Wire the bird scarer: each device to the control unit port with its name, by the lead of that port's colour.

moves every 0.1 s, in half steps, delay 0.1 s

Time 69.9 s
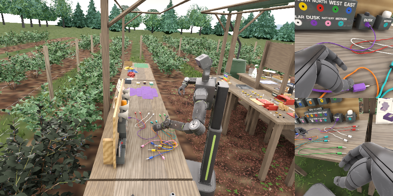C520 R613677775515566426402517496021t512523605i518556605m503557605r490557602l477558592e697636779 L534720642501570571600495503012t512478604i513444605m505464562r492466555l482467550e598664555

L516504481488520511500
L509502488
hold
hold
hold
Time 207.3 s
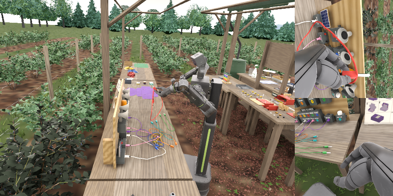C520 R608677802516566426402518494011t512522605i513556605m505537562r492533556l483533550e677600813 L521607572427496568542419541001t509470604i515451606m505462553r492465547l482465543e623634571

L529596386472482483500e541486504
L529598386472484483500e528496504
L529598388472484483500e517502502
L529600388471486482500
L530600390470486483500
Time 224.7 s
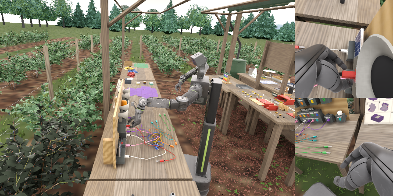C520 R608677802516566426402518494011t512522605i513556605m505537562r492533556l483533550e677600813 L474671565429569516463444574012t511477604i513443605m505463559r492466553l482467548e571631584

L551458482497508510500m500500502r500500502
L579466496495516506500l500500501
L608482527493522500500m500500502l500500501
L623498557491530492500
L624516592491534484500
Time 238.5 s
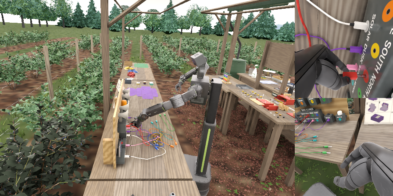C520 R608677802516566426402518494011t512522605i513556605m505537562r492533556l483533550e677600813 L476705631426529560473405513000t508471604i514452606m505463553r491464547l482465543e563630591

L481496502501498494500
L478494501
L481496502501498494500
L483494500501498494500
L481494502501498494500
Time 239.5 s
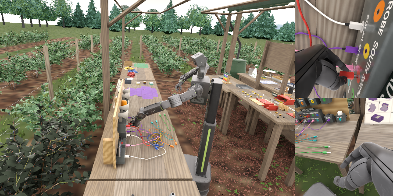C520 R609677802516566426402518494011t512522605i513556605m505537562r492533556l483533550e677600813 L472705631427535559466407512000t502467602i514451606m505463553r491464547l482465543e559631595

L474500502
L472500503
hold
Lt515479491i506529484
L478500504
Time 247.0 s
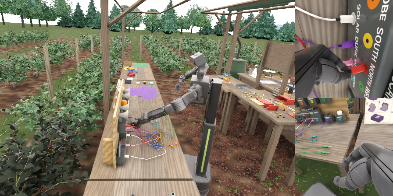C520 R607677802516566426402518494011t512522605i513556605m505537562r492533556l483533550e677600813 L475705634430513570499402517000t513466604i515454606m506463556r492466549l482466545e567636588

Lt500512500i498488500m500500505r500500504l500501503
Lt500506500i499495500m500500502r500500504l500500502
Lm500500502r500500504
L502498496i500501500r500500505l500500502
L510492480498500501500l501501502
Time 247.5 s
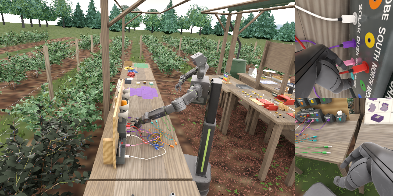C520 R608677802516566426402518494011t512522605i513556605m505537562r492533556l483533550e677600813 L476705634430513570499402517012t513478604i513443605m506464562r492466555l482466548e567636588

L523484460496500501500t500499500
L552482453490508503500
L583482460482518503500
L614488482474530505500
L630492507466542508500
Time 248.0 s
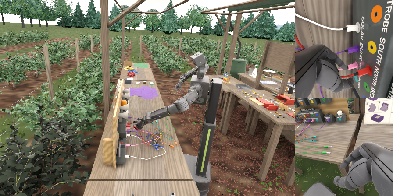C520 R608677802516566426402518494011t512522605i513556605m505537562r492533556l483533550e677600813 L487703627435518574502403526011t513477604i513443605m506464563r492466558l482467550e577633581

L625498533460552510500r500500499
L610504553456556515500r500500498
L585508566454558519500
L565514576454558522500r500500498
L548518581454556525500
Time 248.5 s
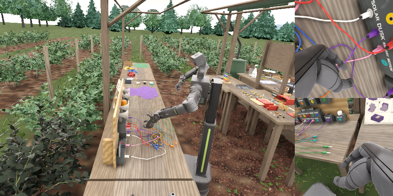C520 R608677802516566426402518494011t512522605i513556605m505537562r492533556l483533550e677600813 L508705637461537585525416548011t513477604i513443605m506464563r492466557l482467550e586631576

L538522584454554529500
L534524585454552532500
L532526589456550535500
L533530590457548540500
L536532591458544544500
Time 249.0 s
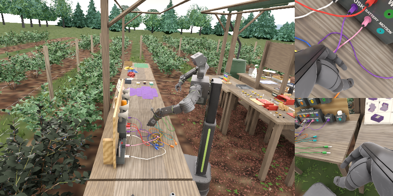C520 R608677802516566426402518494011t512522605i513556605m505537562r492533556l483533550e677600813 L515710652480556581555438556011t513477604i513443605m506464563r492466556l482467550e577634581

L542532589459542548500
L546532588462538549500
L550528583464534549500e461568544
L549524576469528546500e468572544
L545520564476522541500
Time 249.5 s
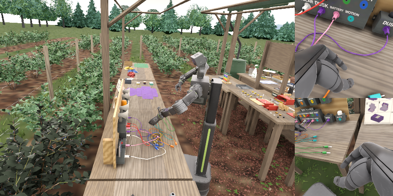C520 R608677802516566426402518494011t512522605i513556605m505537562r492533556l483533550e677600813 L523717668481571568583475549011t513477604i513443605m506464563r492466556l482467550e567644589

L540516550481518534500
L530510537485512526500e494548525
L524506525490508517500
hold
hold
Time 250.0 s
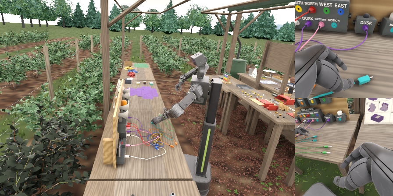C520 R608677802516566426402518494011t512522605i513556605m505537562r492533556l483533550e677600813 L530720677473574561591499542011t513477604i513443605m506464563r492466556l482467550e565653594

L504500502500500503500
hold
hold
hold
L496500511e499512508
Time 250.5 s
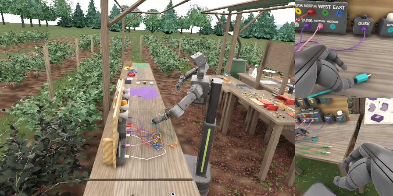C520 R608677802516566426402518494011t512522605i513556605m505537562r492533556l483533550e677600813 L530720678472574561591500542011t513477604i513443605m506464563r492466556l482467550e565654595

L489502526500498500500e497528520
L482516539500494500500e497548532
L479530546500492500500e500562540
L483540538e508564537
L491540524e516554525
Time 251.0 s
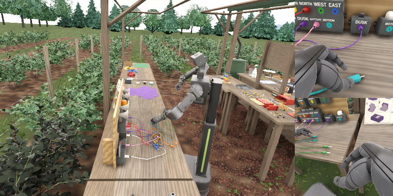C520 R608677802516566426402518494011t512522605i513556605m505537562r492533556l483533550e677600813 L526725685470574560589500545011t513477604i513443605m506464563r492466556l482467550e565663600

L496532511e518540514
L500524503e516528508
Le510516503
hold
hold
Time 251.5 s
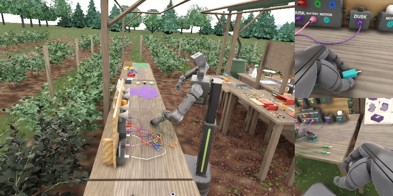C520 R608677802516566426402518494011t512522605i513556605m505537562r492533556l483533550e677600813 L526729686470574560589500545011t513477604i513443605m506464563r492466556l482467550e568668602

Lt500499500i500502500
Lt500496500i500504500
Li500504500
Li500504500
Lt500497500i501504500
Lt500497500i501504500
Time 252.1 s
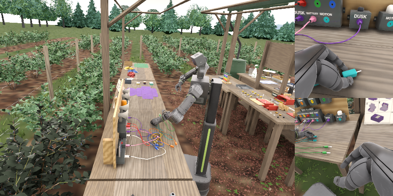C520 R608677802516566426402518494011t512522605i513556605m505537562r492533556l483533550e677600813 L526729686470574560589500545005t513473604i513448605m506464563r492466556l482467550e568668602

Li501505500
Li500503499
Lt500491497i501510496m500500498r500500498l500500498
Lt502483493i503517492m500500497
Lt502480492i503518492r500500497
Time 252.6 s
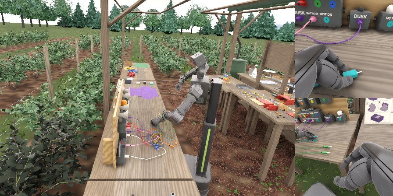C520 R608677802516566426402518494011t512522605i513556605m505537562r492533556l483533550e677600813 L526729686470574560589500545002t513472604i514451605m506464561r492467555l482467549e568668602

Li503518492m500500497l501500498
Lm500500497r500500497
Lt504482493l501500498
Lm500500497r500500498l500500498
Lt505481493r500500498l500500498
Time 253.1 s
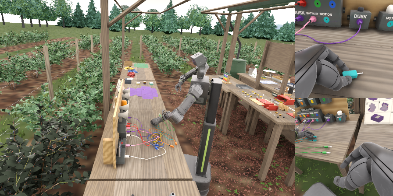C520 R608677802516566426402518494011t512522605i513556605m505537562r492533556l483533550e677600813 L526729686470574560589500545001t512471604i515451605m506464557r492467551l483467546e568668602

hold
L502496499m500500497r500500498l500499498
L502484499500500497500
L502464499502502496500
L495440496504502492500m500499499r500499499l500499499
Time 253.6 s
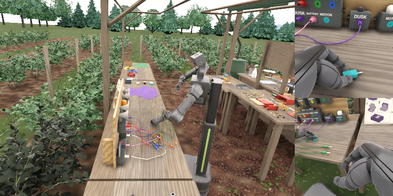C520 R608677802516566426402518494011t512522605i513556605m505537562r492533556l483533550e677600813 L526727686470574560589499545001t513471604i515451605m506464553r492467549l482466544e568667601

L484420492509504488500
L471396484515504484500
L459378478522504479500e497412450
L454362472526504478500r499499499l500499499e504400445
L455352466529502476500e514396442
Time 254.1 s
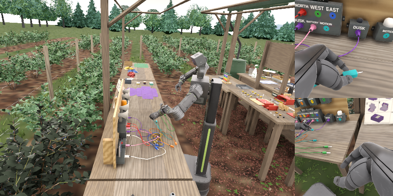C520 R608677802516566426402518494011t512522605i513556605m505537562r492533556l483533550e677600813 L521707684480571568589485542001t513471604i515451605m506463553r492466548l482465543e567654593

L461344462532502476500e527396442
L467336460535502476500
L478334457536502478500
L488332457536500481500t504481492r500499499
L498332457534500482500
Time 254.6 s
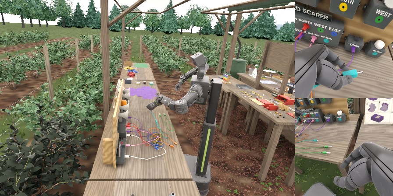C520 R608677802516566426402518494011t512522605i513556605m505537562r492533556l483533550e677600813 L514675676491557582585462536001t513471604i515451605m506463553r491465547l482465542e574635583

L507332460534498485500
L517332462532498486500
L528332467530498487500
L534332472528498487500
L540332477526498488500
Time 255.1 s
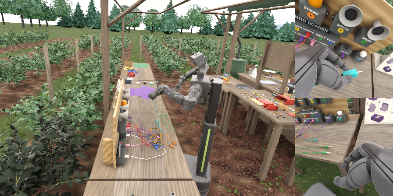C520 R608677802516566426402518494011t512522605i513556605m505537562r492533556l483533550e677600813 L517642669493539592581448528001t514471604i515451605m506463553r491464547l482465542e585626577

L544334485523496488500
L547336490523494488500
L549336496522494489500
L550336500522492489500
L548334504521492492500e443476530
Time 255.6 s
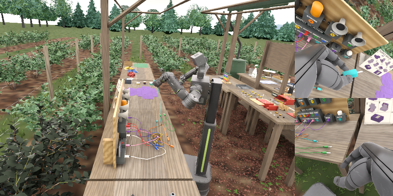C520 R608677802516566426402518494011t512522605i513556605m505537562r492533556l483533550e677600813 L526605668491524597575437522001t514471604i515451605m506463553r491464547l482465542e583623577

L545334506521490492500e434460539
L540334507521490492500e438440544
L535334506521488492500e456420541
L529332506523488490500e482398536
L525330504524486492500e504386532
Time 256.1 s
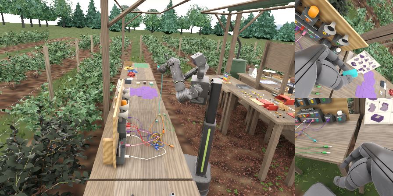C520 R608677802516566426402518494011t512522605i513556605m505537562r492533556l483533550e677600813 L532576669486512598570431519001t514471604i515451605m506463553r491464547l482465542e572611585

L523328500526486495500e517386532
L522330499528486497500e522390536
L519342498526486498500e528400534
L513358498524488499500e530412533
L510386497521490502500e524432529
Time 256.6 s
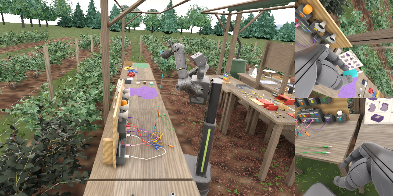C520 R608677802516566426402518494011t512522605i513556605m505537562r492533556l483533550e677600813 L535544670478497597565425513001t514471604i515451605m506463553r491464547l482465542e576590592

L509412496518494501500
L508446497
hold
L503488498503498500500
hold
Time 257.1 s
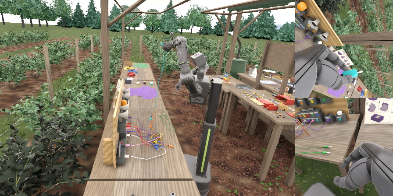C520 R608677802516566426402518494011t512522605i513556605m505537562r492533556l483533550e677600813 L536532670475489596565425509001t514471604i515451605m506463553r491464547l482465542e578584595

hold
Lt505481492
hold
hold
L502500496
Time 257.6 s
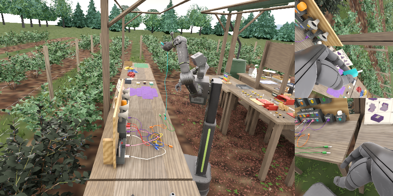C520 R608677802516566426402518494011t512522605i513556605m505537562r492533556l483533550e677600813 L536532670474489596565425509001t516471604i514451605m506463553r491464547l482465542e578584596

Lt502482493
hold
hold
L503500498
hold
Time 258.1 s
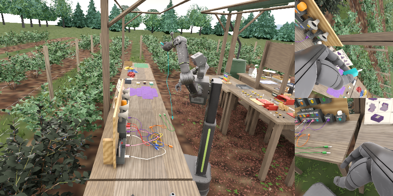C520 R608677802516566426402518494011t512522605i513556605m505537562r492533556l483533550e677600813 L536532669474489596565425509001t516471604i514451605m506463553r491464547l482465542e578584595

hold
hold
Lt500482492
hold
hold
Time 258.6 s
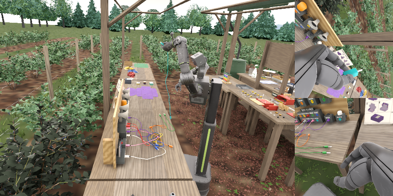C520 R608677802516566426402518494011t512522605i513556605m505537562r492533556l483533550e677600813 L536532669474489596565425509001t515471604i514451605m506463553r491464547l482465542e578584595

hold
hold
hold
hold
hold
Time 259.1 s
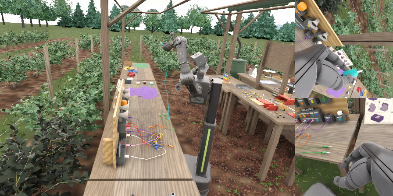C520 R608677802516566426402518494011t512522605i513556605m505537562r492533556l483533550e677600813 L536532669474489596565425509001t514471603i514451605m506463553r491464547l482465542e578584595

hold
hold
hold
hold
hold
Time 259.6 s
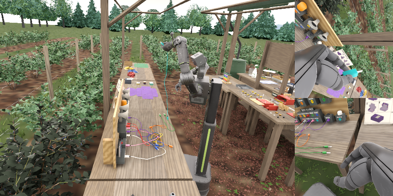C520 R608677802516566426402518494011t512522605i513556605m505537562r492533556l483533550e677600813 L536532669474489596565425509001t514471603i514451605m506463553r491464547l482465542e578584595

hold
hold
hold
hold
hold
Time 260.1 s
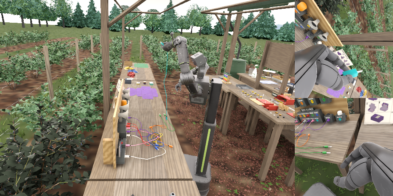C520 R608677802516566426402518494011t512522605i513556605m505537562r492533556l483533550e677600813 L536532669474489596565425509001t514471603i514451605m506463553r491464547l482465542e578584595

hold
hold
hold
hold
hold
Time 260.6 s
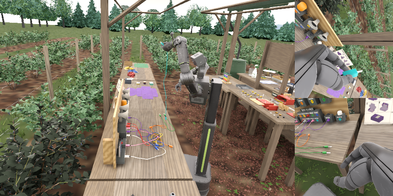C520 R608677802516566426402518494011t512522605i513556605m505537562r492533556l483533550e677600813 L536532669474489596565425509001t514471603i514451605m506463553r491464547l482465542e578584595

hold
hold
hold
hold
hold
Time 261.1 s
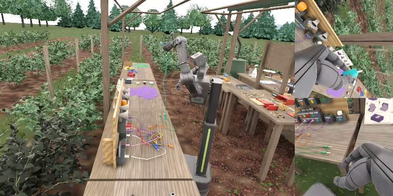C520 R608677802516566426402518494011t512522605i513556605m505537562r492533556l483533550e677600813 L536532669474489596565425509001t514471603i514451605m506463553r491464547l482465542e578584595

hold
hold
hold
hold
hold
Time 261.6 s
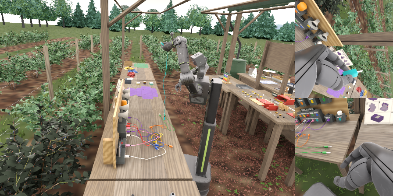C520 R608677802516566426402518494011t512522605i513556605m505537562r492533556l483533550e677600813 L536532669474489596565425509001t514471603i514451605m506463553r491464547l482465542e578584595

hold
hold
hold
hold
hold
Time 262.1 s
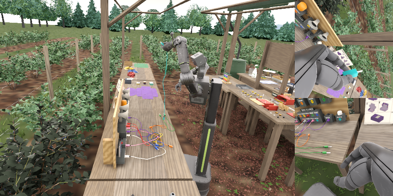C520 R608677802516566426402518494011t512522605i513556605m505537562r492533556l483533550e677600813 L536532669474489596565425509001t514471603i514451605m506463553r491464547l482465542e578584595

hold
hold
Lt501482494
hold
hold
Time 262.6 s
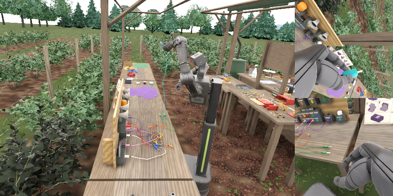C520 R608677802516566426402518494011t512522605i513556605m505537562r492533556l483533550e677600813 L536532669474489596565425509001t514471604i514451605m506463553r491464547l482465542e578584595

hold
hold
hold
hold
hold
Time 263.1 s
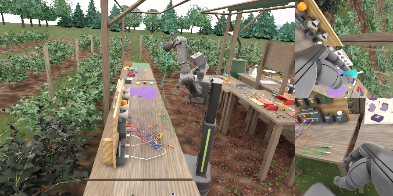C520 R608677802516566426402518494011t512522605i513556605m505537562r492533556l483533550e677600813 L536532669474489596565425509001t513471604i514451605m506463553r491464547l482465542e578584595

Lt503482492
hold
hold
hold
hold
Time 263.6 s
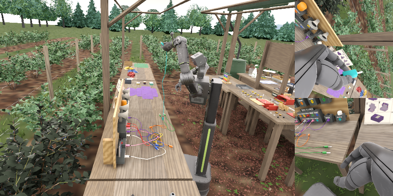C520 R608677802516566426402518494011t512522605i513556605m505537562r492533556l483533550e677600813 L536532669474489596565425509001t513471604i514451605m506463553r491464547l482465542e578584595

hold
hold
Lt504482493
hold
hold
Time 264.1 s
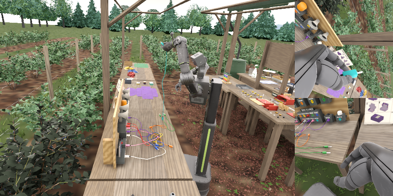C520 R608677802516566426402518494011t512522605i513556605m505537562r492533556l483533550e677600813 L536532669474489596565425509001t513471604i514451605m506463553r491464547l482465542e578584595

hold
hold
L498504511502502499500
L493508528502504499500
L486516551503508498500
L478524571502512496500
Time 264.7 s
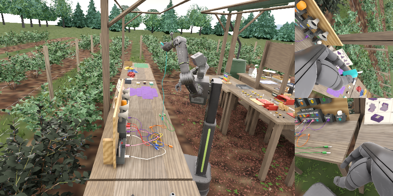C520 R608677802516566426402518494011t512522605i513556605m505537562r492533556l483533550e677600813 L535533672476489596565424508001t513471604i514451605m506463553r491464547l482465542e577584596

L471532592502514493500
L467540605502516493500
L463552618502518493500e460494543
L462562626503520490500e456496548
L461576624502520489500
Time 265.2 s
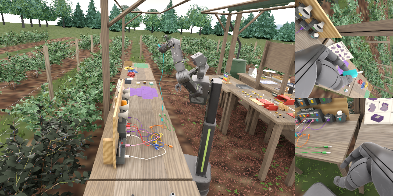C520 R608677802516566426402518494011t512522605i513556605m505537562r492533556l483533550e677600813 L528540691485488598562422500001t513471604i514451605m506463553r491464547l482465542e569583604

L461588614502520489500
L463608593499520488500
L464628569498518487500
L467644540496514488500e465554494
L470652517496512488500e474560479
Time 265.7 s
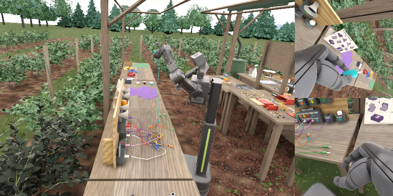C520 R608677802516566426402518494011t512522605i513556605m505537562r492533556l483533550e677600813 L521560712497489599555417493001t514471604i514451605m506463553r491464547l482465542e560589609

L474656499493508488500e483562470
L479660488493506488500e488564467
L481658484492502486500e492562466
L482658483490500487500e496558468
L484658482490498487500e497556472
